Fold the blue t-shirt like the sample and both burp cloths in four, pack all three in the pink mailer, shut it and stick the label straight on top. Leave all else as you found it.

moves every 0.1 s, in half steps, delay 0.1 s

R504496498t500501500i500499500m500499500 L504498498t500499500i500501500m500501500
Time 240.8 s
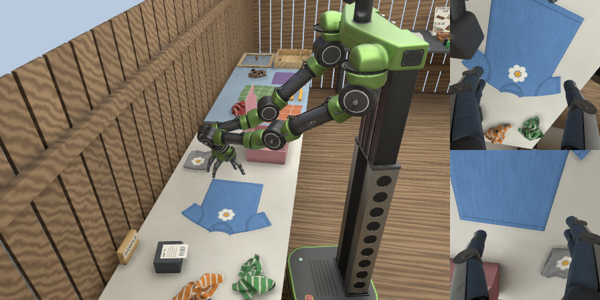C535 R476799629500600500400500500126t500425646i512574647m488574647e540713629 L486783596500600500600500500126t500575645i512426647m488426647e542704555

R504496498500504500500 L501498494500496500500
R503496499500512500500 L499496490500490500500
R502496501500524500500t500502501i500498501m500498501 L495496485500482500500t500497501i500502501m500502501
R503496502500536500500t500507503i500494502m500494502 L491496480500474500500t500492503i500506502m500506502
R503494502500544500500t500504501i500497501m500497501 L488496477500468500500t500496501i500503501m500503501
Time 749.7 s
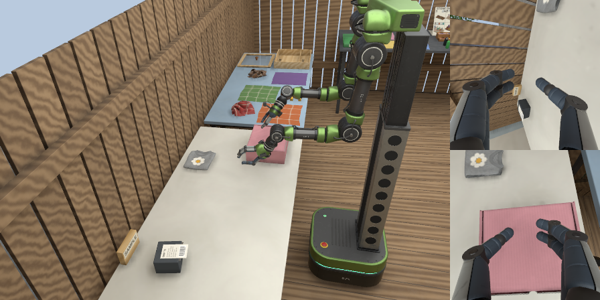C535 R539787714444582514525500597037t500472646i512526647m488526646e658737707 L502782620407538504538593499035t500527645i512475647m488474647e630737600

B515563500
B515565500
B516567500
B516568500
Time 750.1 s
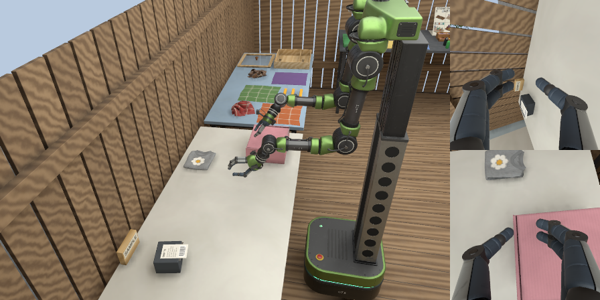C535 R526788689444582514525500597037t500472646i512526647m488526646e645737682 L489783594407538504538593499035t500527645i512475647m488474647e617737575

B516570499
B516569499
B516568500
B516567500
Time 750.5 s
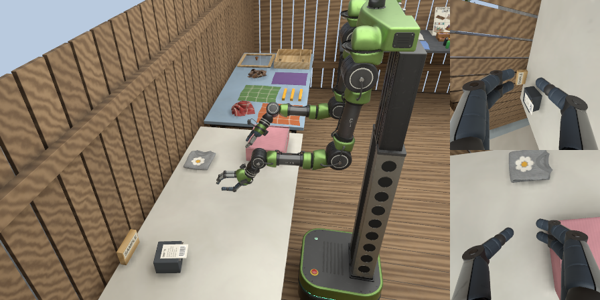C535 R512787662444582514525500597037t500472646i512526647m488526646e631737655 L475783567407538505538593499035t500527645i512475647m488474647e603737548

B515566500
B515563500
B514559500
B513556499
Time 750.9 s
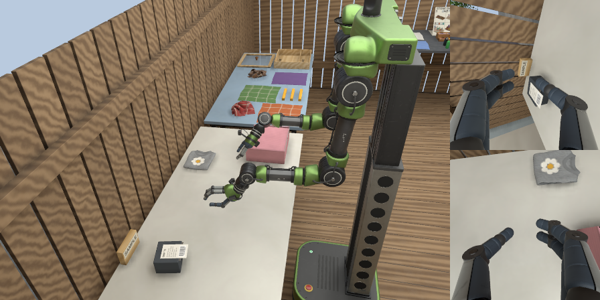C535 R498787636444582514525500597037t500472646i512526647m488526646e618737630 L461783542408538505538593499035t500527645i512475647m488474647e590737523

B512552499
B511547500
B510542500
B508537500
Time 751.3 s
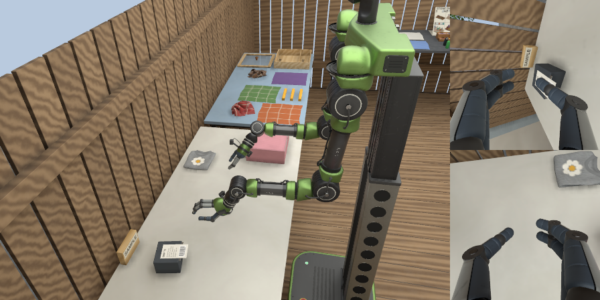C535 R488787617444582515525500597037t500472646i512526647m488526646e608737611 L451783522408538505538593499035t500527645i512475647m488474647e580737504

B507531500
B506524500
B504518500
B503512500
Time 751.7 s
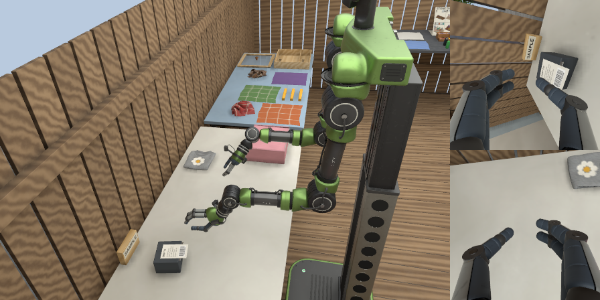C535 R482787605444582515525500597037t500472646i512526647m488526646e603737601 L445783511408538505538593499035t500527645i512475647m488474647e575737494

hold
hold
hold
hold
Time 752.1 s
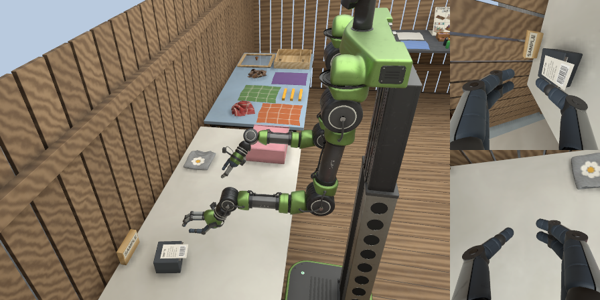C535 R481787604444582514525500597037t500472646i512526647m488526646e602737600 L444783509408538505538593499035t500527645i512475647m488474647e574737493

hold
hold
L503510495501500503500
L505520491m500501500
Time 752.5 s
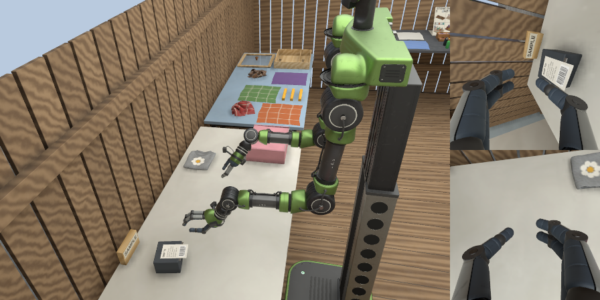C535 R481787604444582514525500597037t500472646i512526647m488526646e602737600 L444783509407538505538593499035t500527645i512475647m488474647e574737493

L510538487501500505500
L511548486500498507500i500501500
L512558484501498510500t500496499i500504499m500503499
L509560485500498512500t500499500i500501500m500501500
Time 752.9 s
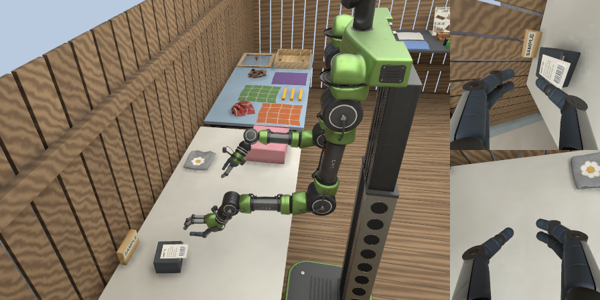C535 R481787604444582514525500597037t500472646i512526647m488526646e602737600 L445789507406535505535594499034t500527645i512475647m488475647e575737493

L507562485500500512500t500497499i500503499m500503499
L505562489501500510500t500499500i500501500m500501500
L503562490501498510500t500497500i500502500m500502500
L503562495501498510500t500499501m500501501
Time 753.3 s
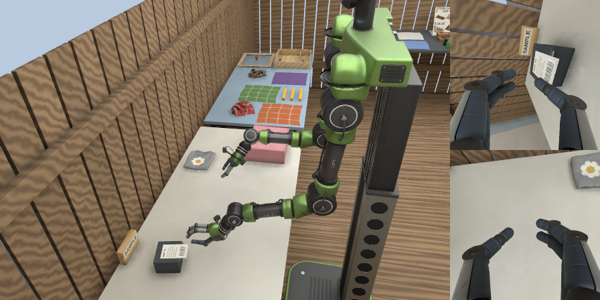C535 R481787604444582514525500597037t500472646i512526647m488526646e602737600 L446799505404528504529596500029t500524645i512478646m488478646e574737493

L501566498500498512500t500497500i500503500m500502500
L498568499500498512500t500499500i500501500m500501500
L496564500500498512500
L487554502500500512500
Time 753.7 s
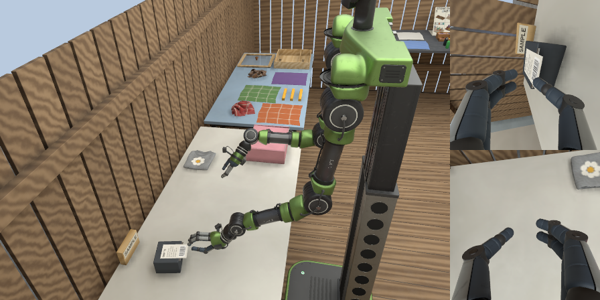C535 R481787604444582514525500597037t500472646i512526647m488526646e602737600 L445810505403522503522598500025t500522645i512480646m488479646e568736494

L473538502t500497499i500502499m500503499
L458524503t500501500i500499500m500499500
L454512502t500497500i500502500m500502500
L461504502500500500500t500494498i500504499m500504499
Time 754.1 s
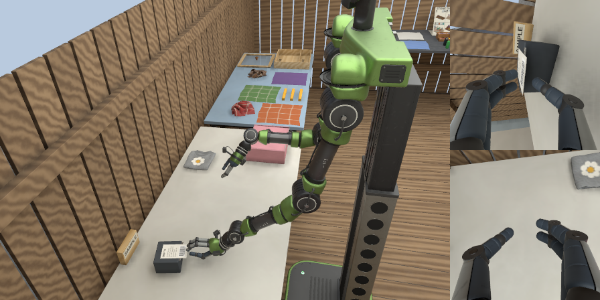C535 R481787604444582514525500597037t500472646i512526647m488526646e602737600 L441817505402518503518598500023t500520645i512480646m488480646e559734495

L477500500t500491497i500507498m500507498
Lt500503501i500499501m500499501
hold
hold
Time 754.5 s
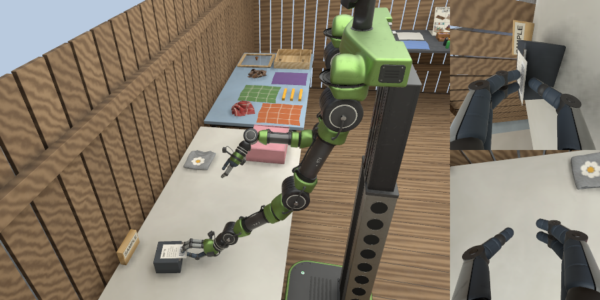C535 R481787604444582514525500597037t500472646i512526647m488526646e602737600 L436817505402518503518598500017t500517644i512483646m488483646e551732495

hold
L502498501i500499500
L502496501t500498499i500502499m500502499
L502494501t500494498i500505498m500505498
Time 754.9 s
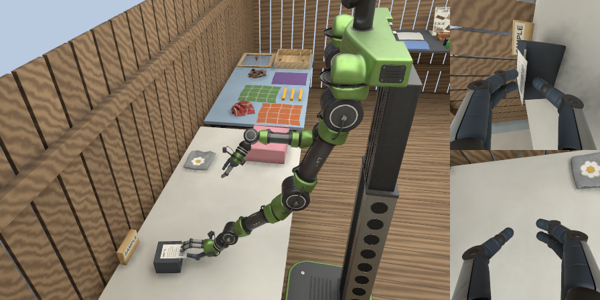C535 R481787604444582514525500597037t500472646i512526647m488526646e602737600 L436817505402518503518598500023t500521645i512481647m488481647e551732495

Lt500498500i500502500m500502500
Lt500496499i500503499m500504499
Lt500493498i500505499m500506499
Lt500501501i500499501m500499501
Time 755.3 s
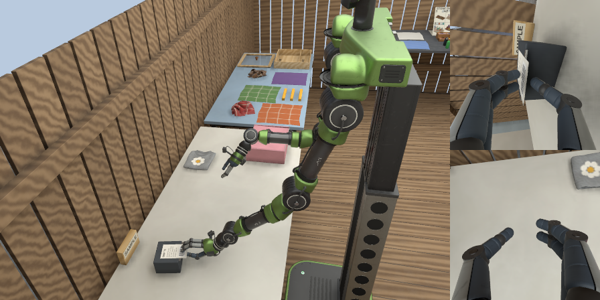C535 R481787604444582514525500597037t500472646i512526647m488526646e602737600 L436817505402518503518598500013t500515644i512485645m488485646e552732495

Lt500499502i500502501m500502501
Lt500499502i500502501m500503501
Li500504500
Lt500495500i500504500m500505500
Lt500495500i500504500m500505500
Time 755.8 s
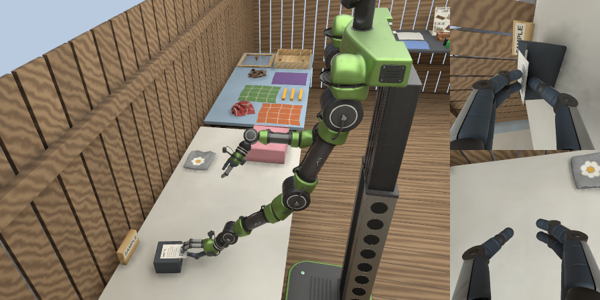C535 R481787604444582514525500597037t500472646i512526647m488526646e602737600 L436817505402518503518598500008t500513646i512488646m488489647e552732495

Lt500495500i500504500m500505500
Lt500495500i500505500m500501500
Lt500496500i500505500
Lt500498499i500501499m500503499
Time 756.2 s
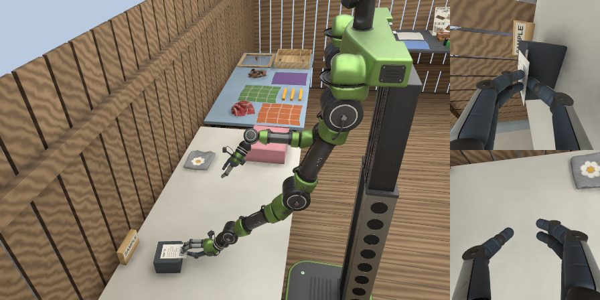C535 R481787604444582514525500597037t500472646i512526647m488526646e602737600 L436817505402518503518598500000t500508646i512491647m488491647e552732495

Lt500495497i500504498m500507498
L500498500t500491495i500507496m500510496
Lt500490495i500508496
hold
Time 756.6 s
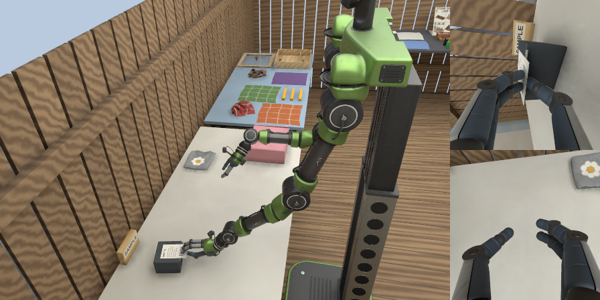C535 R481787604444582514525500597037t500472646i512526647m488526646e602737600 L436817505402518503518598500000t500507645i512492646m488492647e552732495

Li500507497
hold
L503496499
L503494499
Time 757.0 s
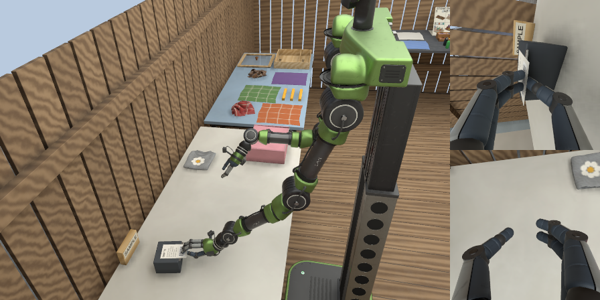C535 R481787604444582514525500597037t500472646i512526647m488526646e602737600 L436817505402518503518598500000t500506645i512492646m488492647e552732495

L503492499t500492496m500509496
L504490500
L505484499
L507480500
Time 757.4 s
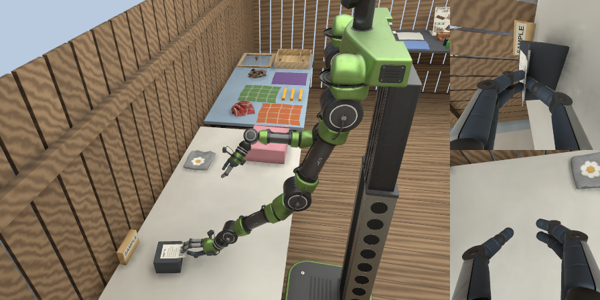C535 R481787604444582514525500597037t500472646i512526647m488526646e602737600 L436815505402518503518598500000t500506645i512493646m488493646e554733495

L510474499
L513470498
L514464499
L514462499
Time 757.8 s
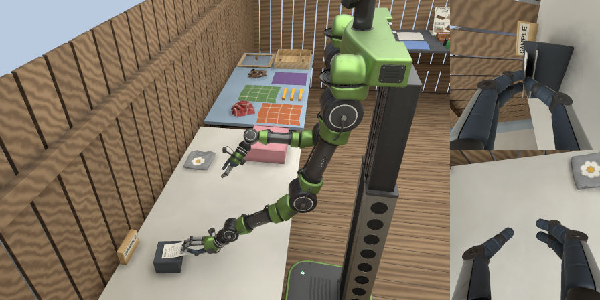C535 R482787604444582514525500597037t500472646i512526647m488526646e602737600 L437811505402518503518598500000t500506644i512492646m488493646e560734494

L516458500
L517458499
L517460499
L514464499
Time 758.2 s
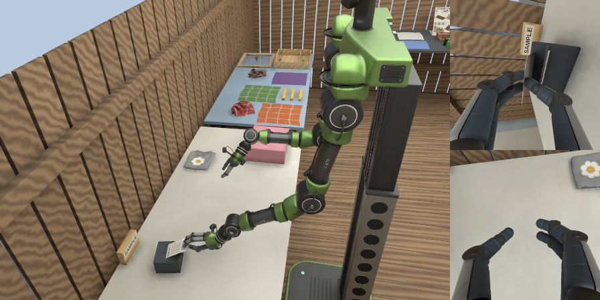C535 R481787604444582514525500597037t500472646i512526647m488526646e602737600 L440804505402518503518598500000t500506644i512492646m488493646e567736494

L512476500
hold
hold
hold
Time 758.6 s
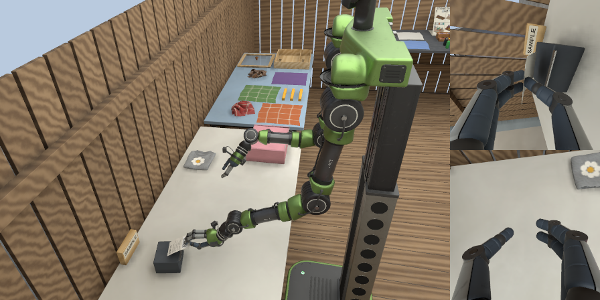C535 R481787604444582514525500597037t500472646i512526647m488526646e602737600 L441802505402518503518598500000t500506644i512492646m488493646e570736493

hold
L506484501
L511468505500502500500
L518446509500504500500
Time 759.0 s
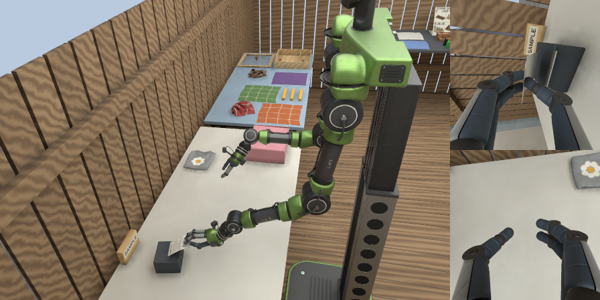C535 R481787604444582514525500597037t500472646i512526647m488526646e602737600 L441800505402518503518598500000t500506644i512492646m488493646e571736493

L524432515500508500500
L530432520500508500500
L532440524500508500500
L533454530500508500500
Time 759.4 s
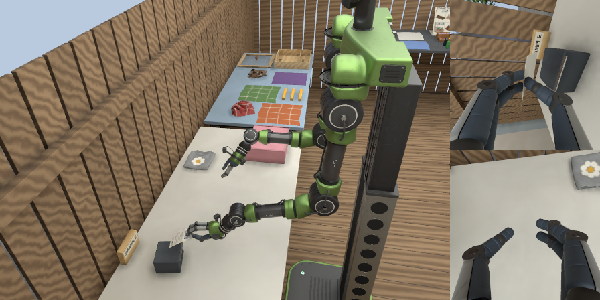C535 R482787604444582514525500597037t500472646i512526647m488526646e602737600 L445789508402518507518598499000t500506644i512492646m488493646e579737492

L536464533500510500500
L539470540500510500500
L541474544500510500500
L543476549500508500500t500493497m500510496
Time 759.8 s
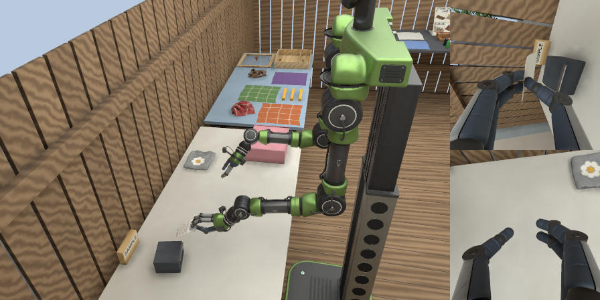C535 R481787604444582514525500597037t500472646i512526647m488526646e602737600 L451784515403519512519598498000t500506644i512492646m488493646e585737491

L545478553501508498500
L546480559501508498500
L550482563501510498500
L552484569500510500500
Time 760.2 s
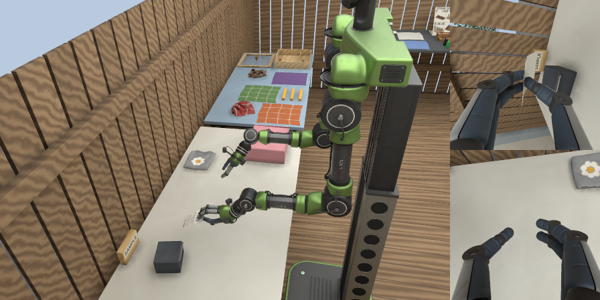C535 R481787604444582514525500597037t500472646i512526647m488526646e602737600 L459781524403520517520598498000t500506644i512492646m488494646e590737489

L554488573498510499500
L554488577500508500500
L555492578500508500500
L549494570500508500500
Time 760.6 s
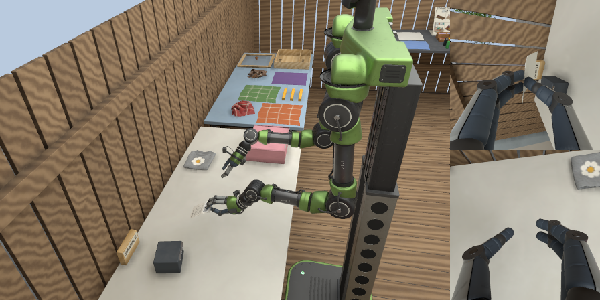C535 R481787604444582514525500597037t500472646i512526647m488526646e602737600 L467779537404520521520598496000t500506644i512492646m488494646e593736486

L540496557
L525496536500504500500
hold
L506498506500502500500
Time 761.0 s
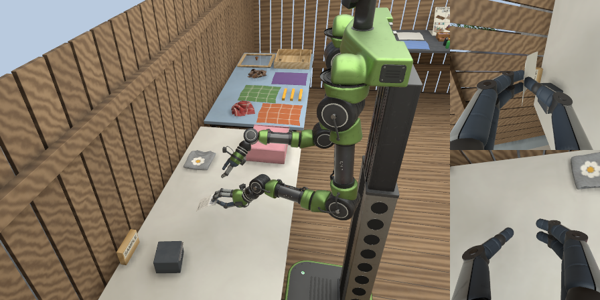C535 R481787604444582514525500597037t500472646i512526647m488526646e602737600 L472779545405521523520598496000t500506644i512492646m488494646e592736485

hold
hold
hold
B500498500
B499494500
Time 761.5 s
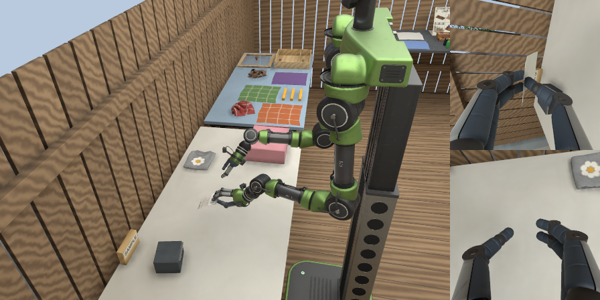C535 R481787604444582514525500597037t500472646i512526647m488526646e602737600 L472779545405521524520598495000t500506644i512492646m488494646e593736485

B497487500
B495480500
B493474500
B492468500
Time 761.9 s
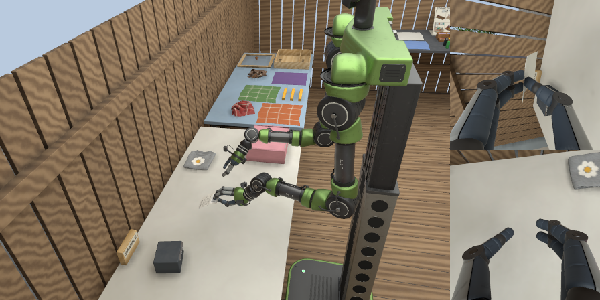C535 R484787609445582515525500597037t500472646i512526647m488526646e606737607 L475779550405521524520598496000t500506644i512492646m488494646e596736492

B491461501
B490456501
B489451501
B488447500
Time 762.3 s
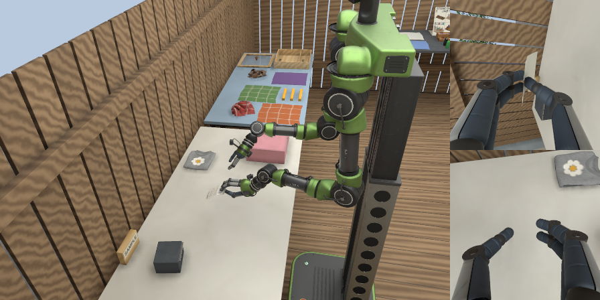C535 R493787625444582514525500597037t500472646i512526647m488526646e615737624 L483779566405521524520598496000t500506644i512492646m488494646e605736509

B486443500
L503498502 B485439500
B485436501
B485433501
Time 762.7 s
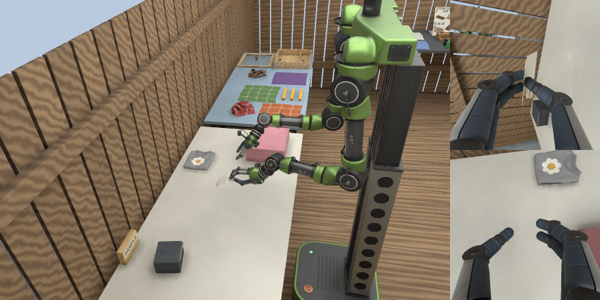C535 R504787648444582514525500597037t500472646i512526647m488526646e627737647 L495779588405521524520598496000t500506644i512492646m488494646e618736532

B484432501
B483431501
B483430501
B484430500
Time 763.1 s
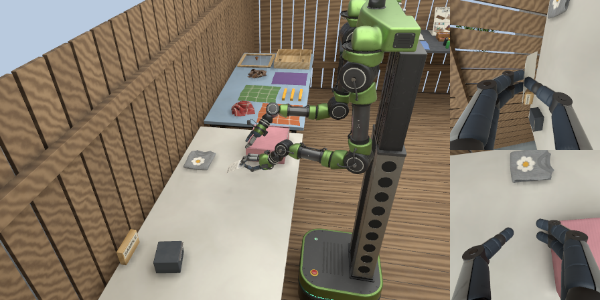C535 R518788674444582514524500597037t500472646i512526647m488526646e641737674 L509779615405521524520598495000t500506644i512492646m488494646e632736559

B484432500
Lt500493497i500506498m500510495 B484434501
B485435501
B486438501
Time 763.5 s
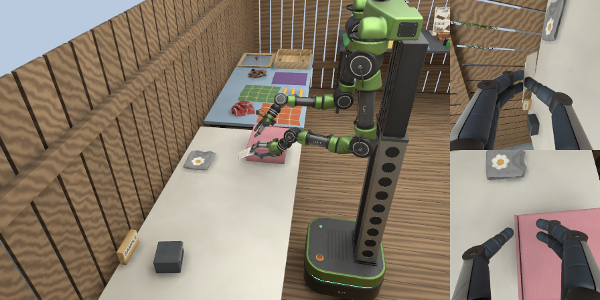C535 R532787701444582514524500597037t500472646i512526647m488526646e654737701 L523779642405521523520598495000t500506644i512492646m488494646e646736586

B486442500
B487446500
B488450500
B490455501
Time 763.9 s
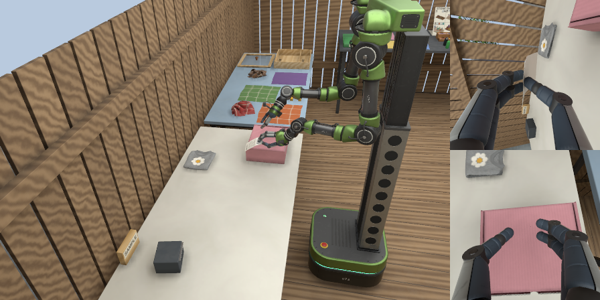C535 R544787724444582514524500597037t500472646i512526647m488526646e666737722 L535779664405521523520598495000t500506644i512492646m488494646e657736607

B491460501
B492466500
B493473500
B495480500
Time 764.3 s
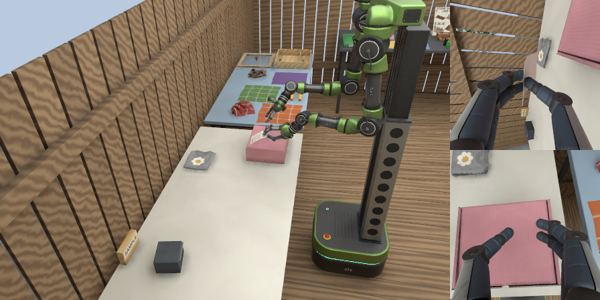C535 R551788737444582514524500597037t500472646i512526647m488526646e671737734 L542779678405521523520598495000t500506644i512492646m488494646e663736619

B497486500
B498492500
hold
Lt500494498i500508497
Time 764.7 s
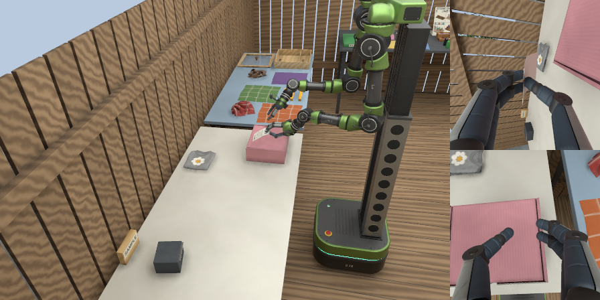C535 R554787743444582514524500597037t500472646i512526647m488526646e674737740 L545779684405521523520598495000t500506644i512492646m488494646e666736625

hold
hold
hold
hold
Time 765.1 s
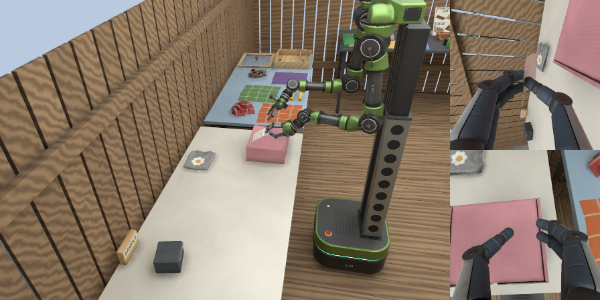C535 R554787743444582514524500597037t500472646i512526647m488526646e675737740 L545779683405521523520598496000t500506645i512492646m488494646e666736625

R500498504 L505498510
R496498507499500497500 L509500520
R492498509499500495500 L514504534499502502500
R490500513498500492500t500501499i500499499m500499500 L519506546
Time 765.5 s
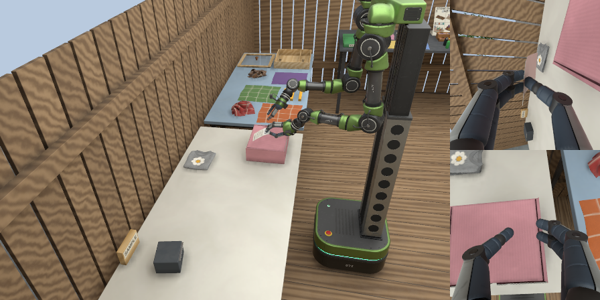C535 R553787744445582514524500597037t500472646i512526647m488526646e673737740 L546779685405521523520598495000t500506645i512493646m488494646e665736625

R487500513498500492500 L521510555497504501500
R487502513498500492500t500501500 L522512556
R487500511498500492500 L521514555497504501500
R486500508498502492500 L522516553497504501500
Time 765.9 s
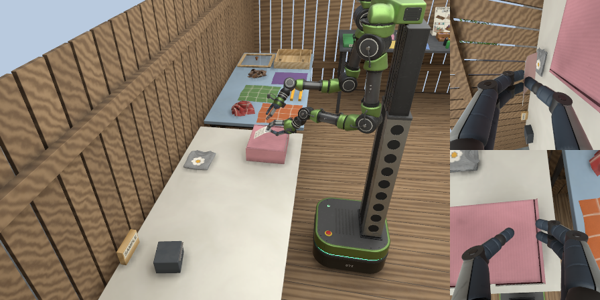C535 R551788746449585513524500597035t500473645i512525646m488525646e668736741 L549781694405520524520598494000t500506645i512493646m488494646e662737626

R485502505498502492500 L521518550497504501500
R484502504498502492500 L520520547497504501500
R484504504497500489500 L519522546
R482506503497500486500 L519524546
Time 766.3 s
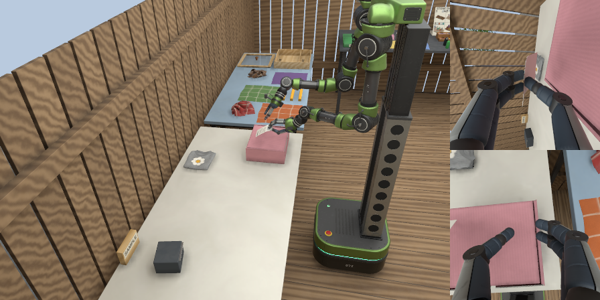C535 R548788747453588512525500597035t500474646i512525646m488525646e663735742 L552784703406520526519598492000t500506645i512493646m488494646e658737628

R482510499496500484500 L519530546498504499500
R480512495494500482500 L518534544
R479514492494500482500 L517538541
R478516489496500484500 L517538538
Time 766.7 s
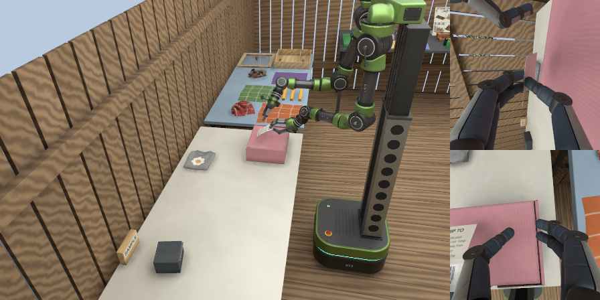C535 R545791747462592510525500597035t500474646i512525646m488525646e655733743 L554789710406521527519598491000t500506645i512493646m488494646e655737632

R484516488497500486500 L515536533500502500500
R487512490497500489500 L512528526
R492506493 L508518514
hold
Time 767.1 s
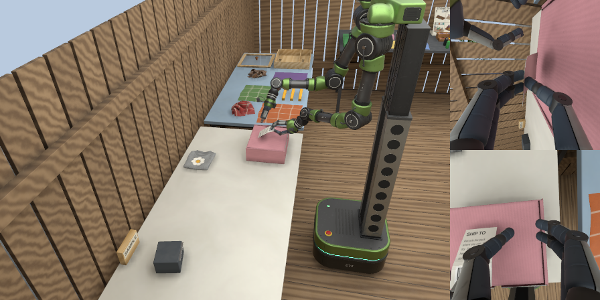C535 R542793745469595508525500597035t500474646i512525646m488525646e649731744 L556795716406521528519598491000t500506645i512493646m488494646e652737636

L503502502
hold
hold
hold
